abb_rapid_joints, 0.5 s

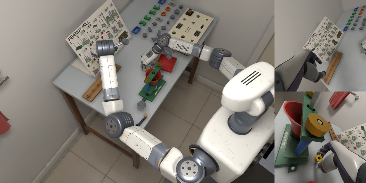R joints 58 33 -56 59 91 -66 -57, 659 -206 43, -1 0 -100, 36 93 0, 17, tips 14 30 125, 24 63 126, 6 61 125, -10 43 56, -22 42 51. L joints 77 6 -41 61 40 -86 15, 729 43 301, 0 0 -100, -94 33 0, 16, tips 15 -25 125, 15 -69 126, 6 -43 74, -10 -40 66, -21 -39 59. Torso joints 741. Base. Camera 45 480 1268, 38 -36 -85, -71 -70 -2
T_ROB_R: MoveAbsJ [58.5,32.8,-56.3,58.7,90.8,-66.3,-57.1], vmax, fine, tool0;
T_ROB_R: g_MoveTo 17.4;
T_ROB_R: Set_thumb [14.5,29.6,124.6];
T_ROB_R: Set_index [23.8,62.9,126.1];
T_ROB_R: Set_middle [6.2,61.1,125.1];
T_ROB_R: Set_ring [-10.1,43.5,55.7];
T_ROB_R: Set_little [-22.1,41.7,50.6];
T_ROB_L: MoveAbsJ [77.2,6.4,-41.0,61.0,40.0,-86.1,15.3], vmax, fine, tool0;
T_ROB_L: g_MoveTo 16.1;
T_ROB_L: Set_thumb [15.4,-25.0,124.6];
T_ROB_L: Set_index [15.1,-68.8,125.5];
T_ROB_L: Set_middle [6.5,-43.4,74.0];
T_ROB_L: Set_ring [-9.5,-40.2,66.1];
T_ROB_L: Set_little [-21.4,-38.5,59.3];
Set_torso [740.8];
Set_base [0.0,0.0,0.0];

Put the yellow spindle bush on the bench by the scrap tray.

T_ROB_R: MoveAbsJ [57.7,30.9,-56.1,54.8,91.3,-66.4,-62.4], vmax, fine, tool0;
T_ROB_R: g_MoveTo 2.8;
T_ROB_R: Set_thumb [17.8,54.0,116.5];
T_ROB_R: Set_index [21.2,47.3,121.0];
T_ROB_R: Set_middle [5.8,51.9,121.1];
T_ROB_R: Set_ring [-10.3,43.7,55.6];
T_ROB_R: Set_little [-21.6,41.8,50.9];
T_ROB_L: MoveAbsJ [77.2,6.4,-41.0,61.0,40.0,-86.0,15.2], vmax, fine, tool0;
T_ROB_L: g_MoveTo 15.5;
T_ROB_L: Set_thumb [15.3,-24.9,124.6];
T_ROB_L: Set_index [15.1,-68.5,125.5];
T_ROB_L: Set_middle [6.4,-43.6,74.0];
T_ROB_L: Set_ring [-9.6,-41.0,65.4];
T_ROB_L: Set_little [-21.3,-38.6,59.4];
Set_base [0.0,0.1,0.0];
